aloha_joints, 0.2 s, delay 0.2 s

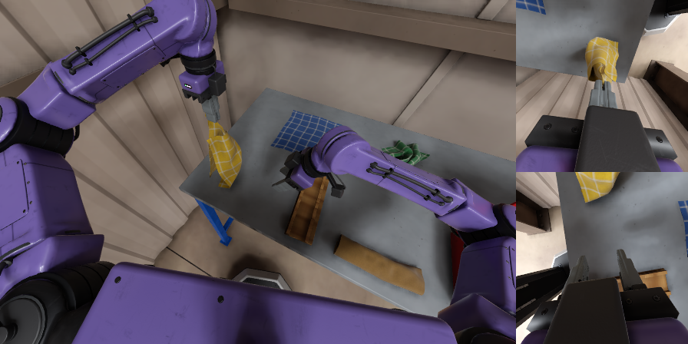R joints 70 44 112 127 -74 -89 33, 407 -16 148, 15 48 -87, 95 -30 0, 50. L joints 107 45 98 96 -23 -138 -2, 491 187 282, 0 0 -100, -94 34 0, 2. Torso joints 747. Base. Head 9 56. Camera 120 10 600, 55 8 -83, 15 -99 0
[1.863, 0.779, 1.707, 1.682, -0.400, -2.408, -0.039, 0.03, 1.226, 0.771, 1.960, 2.221, -1.286, -1.560, 0.579, 0.53, 0.747, 0.000, 0.000, 0.000, 0.151, 0.978]

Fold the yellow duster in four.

[2.057, 0.684, 1.624, 1.556, -0.200, -2.495, 0.021, 0.03, 1.108, 0.875, 2.074, 2.297, -1.355, -1.376, 0.455, 0.53, 0.746, 0.000, 0.000, 0.000, 0.151, 0.976]
